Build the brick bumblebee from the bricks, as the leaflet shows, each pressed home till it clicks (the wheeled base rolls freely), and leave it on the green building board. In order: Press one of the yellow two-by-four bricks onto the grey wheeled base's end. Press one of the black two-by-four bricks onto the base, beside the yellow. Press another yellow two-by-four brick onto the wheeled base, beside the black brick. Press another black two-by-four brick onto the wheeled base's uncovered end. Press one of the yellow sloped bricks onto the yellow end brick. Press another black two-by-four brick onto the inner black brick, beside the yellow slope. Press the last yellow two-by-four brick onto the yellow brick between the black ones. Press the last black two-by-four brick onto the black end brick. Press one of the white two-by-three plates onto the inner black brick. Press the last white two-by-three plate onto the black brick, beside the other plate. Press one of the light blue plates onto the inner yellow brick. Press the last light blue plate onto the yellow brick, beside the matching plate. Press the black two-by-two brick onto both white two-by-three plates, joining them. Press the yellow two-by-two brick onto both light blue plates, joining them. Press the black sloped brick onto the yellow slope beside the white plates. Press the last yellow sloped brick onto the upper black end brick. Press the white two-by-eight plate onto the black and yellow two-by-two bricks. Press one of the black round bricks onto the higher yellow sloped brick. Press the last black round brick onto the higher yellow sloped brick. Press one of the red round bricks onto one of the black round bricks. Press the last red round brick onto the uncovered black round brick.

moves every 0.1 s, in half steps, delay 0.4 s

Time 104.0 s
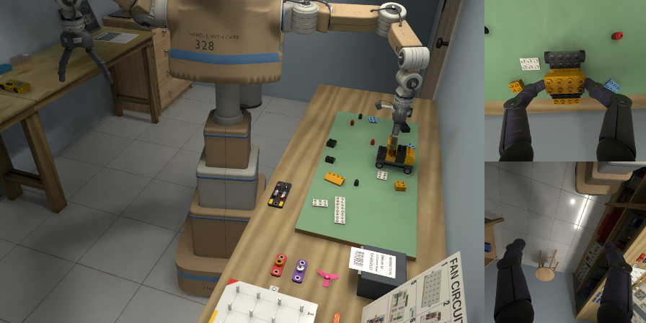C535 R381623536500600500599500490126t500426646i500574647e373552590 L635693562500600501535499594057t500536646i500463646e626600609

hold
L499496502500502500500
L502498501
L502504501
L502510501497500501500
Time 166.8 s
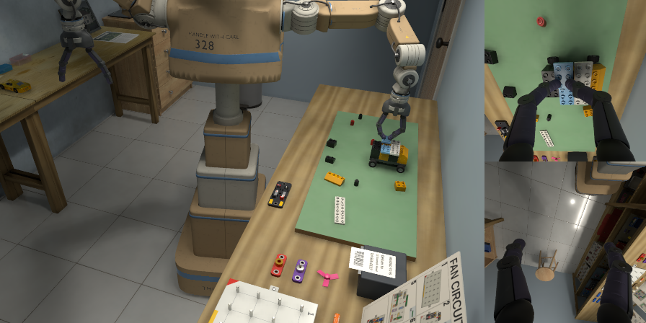C535 R381623536500600500599500489126t500426646i500574647e373552590 L632693568496600502593504464006t500508646i500485647e626596613

hold
hold
hold
hold
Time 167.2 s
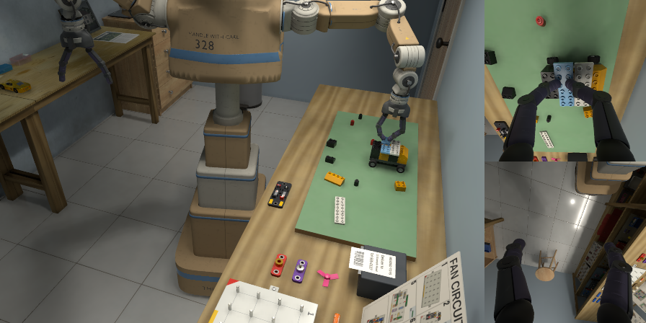C535 R381623536500600500599500489126t500426646i500574647e373552590 L632694568496600502593504464006t500508646i500485647e626596612

hold
L498498499
L499498497
L501498498
L500498500
hold
L500498500
hold
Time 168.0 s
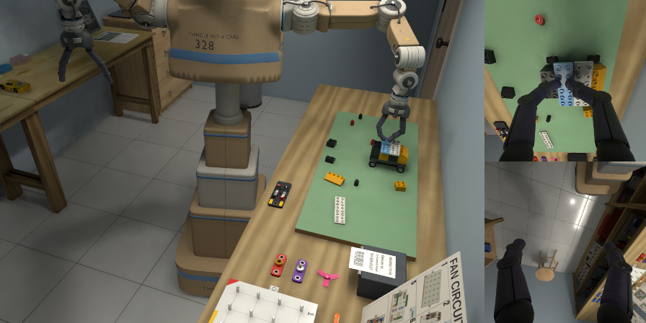C535 R381623536500600500599500489126t500426646i500574647e373552590 L632694568496600502593504464006t500508646i500485647e626597612

L497500501
L497502503
L499504502
L499508502t500485493i500525488
L499512502502500501500t500482491i500529485
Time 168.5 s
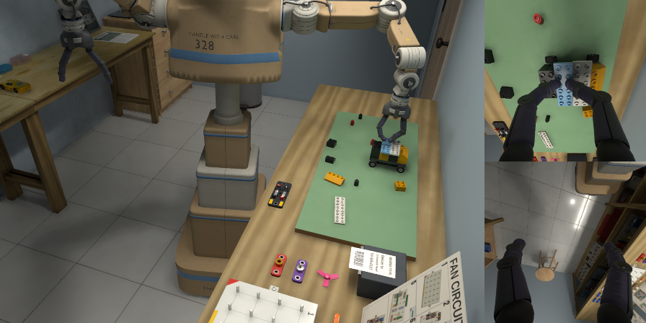C535 R381623536500600500599500490126t500426646i500574647e373552590 L632695567496600502593504464006t500508646i500485647e626597611

L499512502t500480489i500533482
L499510502t500477486i500537478
Lt500474484i500540474
L499512502t500472482i500543471
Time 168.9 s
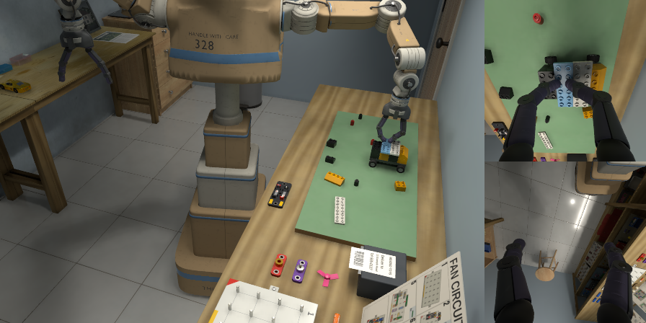C535 R381623536500600500599500489126t500426646i500574647e373552590 L632696567496600502593504465006t500508645i500485647e626597611

hold
hold
hold
L499504502
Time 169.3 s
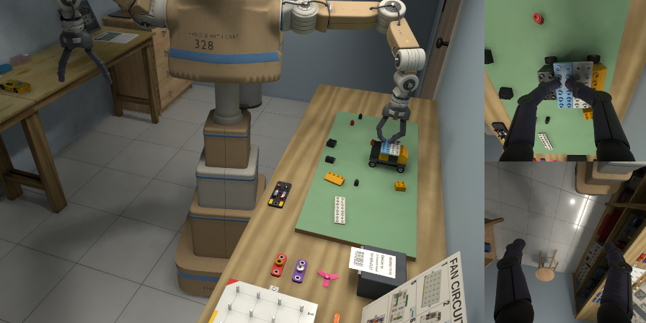C535 R381623536500600500599500489126t500426646i500574647e373552589 L632696567496600502593504465006t500508645i500485647e626597610

L499496502
Lt500480488i500535480
Lt500495496i500516493
Lt500506500i500502499
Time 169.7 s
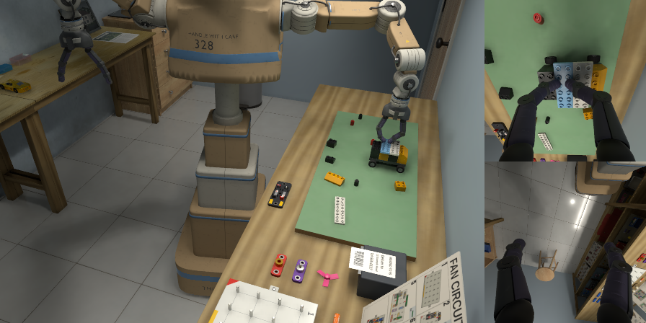C535 R381624536500600500599500489126t500426646i500574647e373552589 L632696567496600503593505465006t500508645i500485647e626597610

Lt500508501i500499500
Lt500507501
L499496502t500506501
Lt500504501
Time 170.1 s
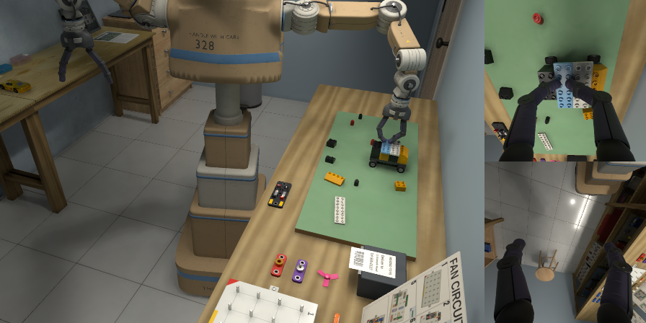C535 R381623536500600500599500490126t500426646i500574647e373552590 L632696567496600503593505465006t500508645i500486647e626597610

hold
hold
Lt500500501
hold
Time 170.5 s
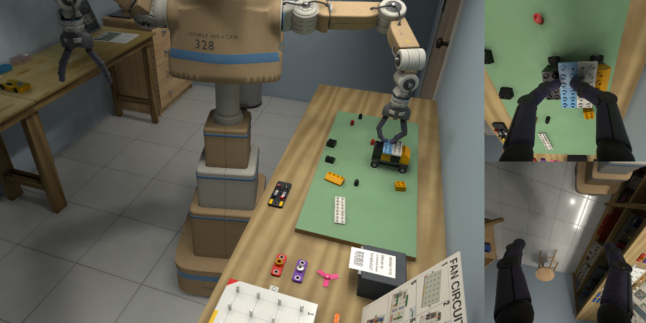C535 R381623536500600500599500489126t500426646i500574647e373552590 L632696567496600503593505465014t500516646i500485647e626597610

L498492504
L498482504
L492474507498494499500t500499500
L479472521499482497500t500498499
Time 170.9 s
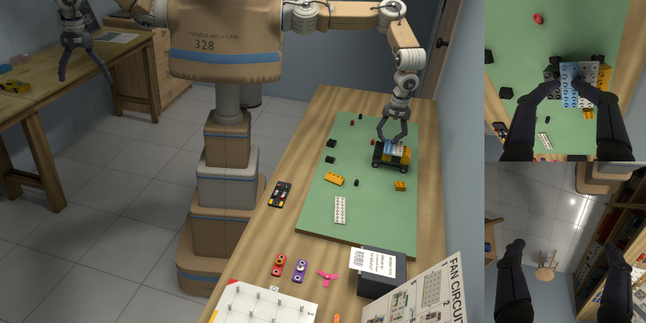C535 R381623536500600500599500489126t500426646i500574647e373552590 L632696567496600503593505465016t500518646i500485647e626597610

L466478537501468498500t500509499i500490500e501492542
L453488551500454500500t500512499i500487500
L444496560498446499500
L443498564498446499500
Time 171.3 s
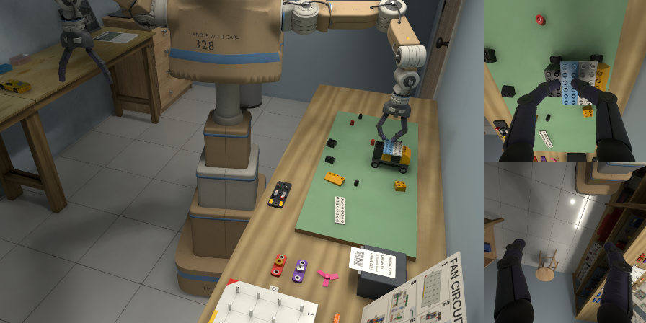C535 R381623536500600500599500490126t500426646i500574647e373552590 L632693568496600502594504466016t500517647i500485647e626596612

L442500566500442500500
L443504564500442500500
L443512562500444500500e490496537
L448524558500444500500e492508527
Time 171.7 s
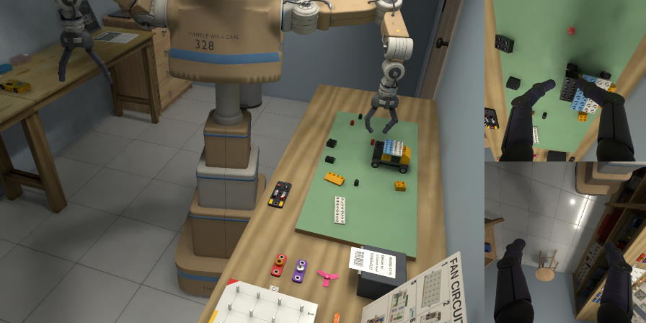C535 R381623536500600500599500489126t500426646i500574647e373552590 L622690578498600501600502497036t500527646i500475647e625593624

L454538547500448500500
L469548534500460500500
L482548520502474501500
L493536510500488500500
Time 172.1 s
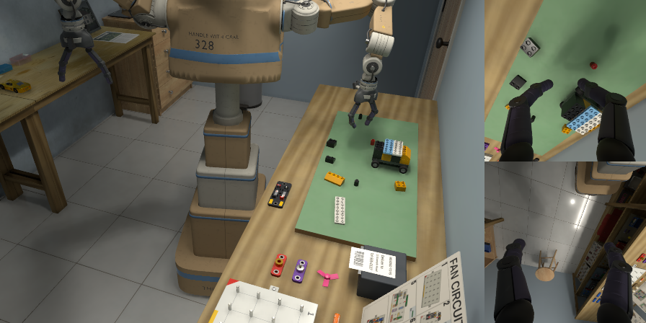C535 R381623536500600500599500489126t500426646i500574647e373552589 L610692591499600500592501539040t500528646i500472647e622591634

L498524504
L498510504500500500500
hold
L499498502
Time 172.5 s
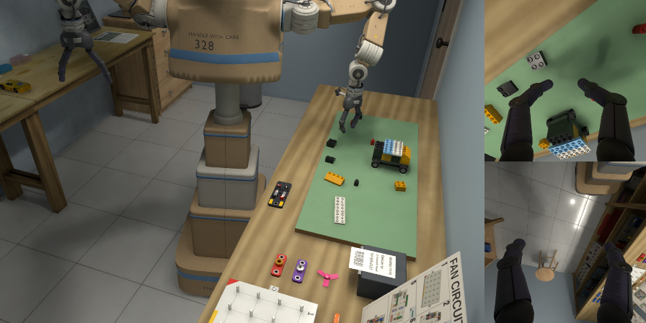C535 R381623536500600500599500489126t500426646i500574647e373552589 L603702599500600500575500566040t500528646i500472647e623594633

hold
hold
hold
hold
hold
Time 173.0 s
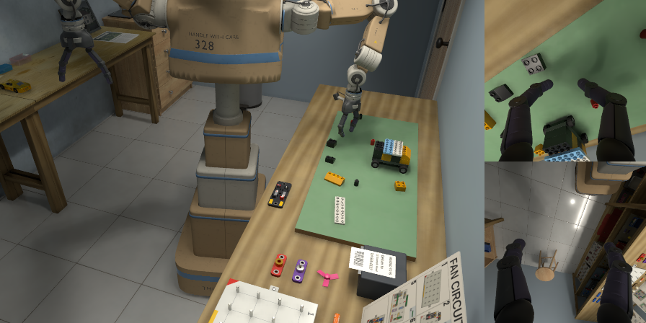C535 R381623536500600500599500490126t500426646i500574647e373552589 L603706599500600500574500567040t500528646i500472647e624596631

hold
L501498503
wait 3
B502499502
B508496509
B518491519
B527486528
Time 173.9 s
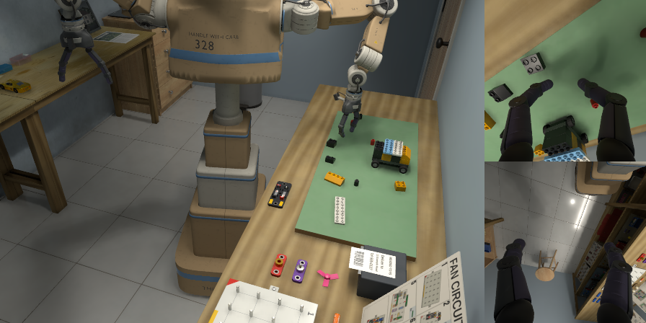C535 R381623536500600500599500489126t500426646i500574647e373552589 L603706599500600500574500567040t500528646i500472647e623596631

B534483536
B539481541
B543480544
B543480544
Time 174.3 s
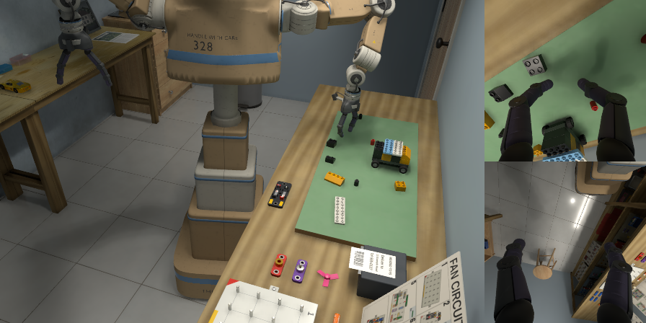C535 R382623527500600499600500494126t500426646i500574647e372552582 L601706599500600500571500570040t500528646i500472647e621596631

B539481540
L498498504 B533484534
B525488526
B516492516
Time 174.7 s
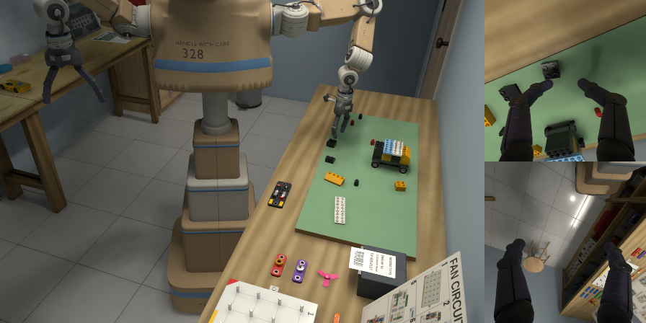C535 R385623498500600500600500506126t500426646i500574647e369552553 L593706597500600500562500578040t500528646i500472647e610596632

hold
hold
L499500502500498500500
L495500496500496500500
